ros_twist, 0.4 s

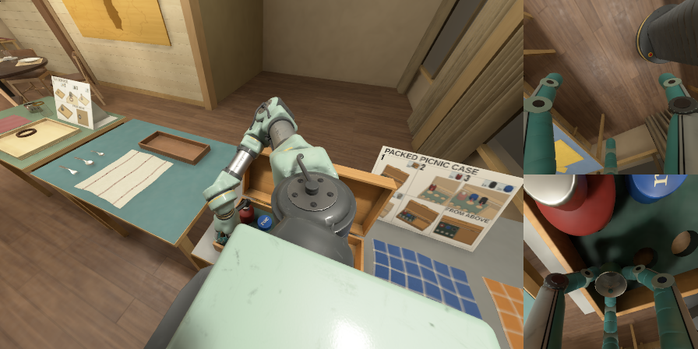R 277 -301 854, 0 0 -100, -60 80 0, 36, tips 0 -26 146, 23 13 146, -22 12 146. L 123 598 1196, 0 0 -100, 0 -100 0, 142, tips 0 82 147, 71 -41 147, -71 -41 147. Base. Head -67 46. Camera 56 -74 1480, 27 -64 -72, -92 -39 0

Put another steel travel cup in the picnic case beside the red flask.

right_twist: {linear: {x: 0.000, y: 0.000, z: 0.000}, angular: {x: 0.00, y: 0.00, z: 0.00}}
right_gripper: {position: 0.047}
right_thumb: {thumb_x: 0.000, thumb_y: -0.028, thumb_z: 0.005}
right_index: {index_x: 0.029, index_y: 0.017, index_z: 0.009}
right_middle: {middle_x: -0.026, middle_y: 0.019, middle_z: 0.008}
left_twist: {linear: {x: 0.000, y: 0.000, z: 0.000}, angular: {x: 0.00, y: 0.00, z: 0.00}}
left_gripper: {position: 0.142}
left_thumb: {thumb_x: 0.000, thumb_y: 0.000, thumb_z: 0.000}
left_index: {index_x: 0.000, index_y: 0.000, index_z: 0.000}
left_middle: {middle_x: 0.000, middle_y: 0.000, middle_z: 0.000}
cmd_vel: {linear: {x: 0.000, y: 0.000}, angular: {z: 0.000}}
head: {pan: 0.00, tilt: 0.00}
